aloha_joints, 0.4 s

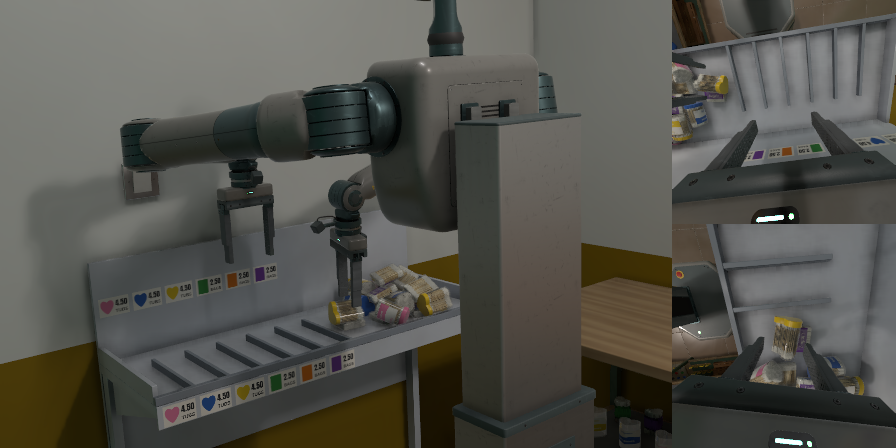R joints 80 27 -111 108 -112 70 12, 534 -103 86, 7 -3 -100, 97 -24 8, 73. L joints 85 28 -94 94 -96 84 -113, 633 116 219, 0 0 -100, -1 100 0, 100. Torso joints 921. Base. Camera -991 999 630, 80 -56 -19, -58 -81 -5
[1.478, 0.484, -1.635, 1.637, -1.668, 1.465, -1.972, 0.78, 1.395, 0.465, -1.937, 1.884, -1.958, 1.228, 0.205, 0.57, 0.921, 0.000, 0.000, 0.000]

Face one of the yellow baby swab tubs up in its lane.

[1.478, 0.484, -1.635, 1.638, -1.668, 1.465, -1.972, 0.78, 1.329, 0.445, -1.963, 1.812, -2.021, 1.181, 0.194, 0.55, 0.921, 0.000, 0.000, 0.000]
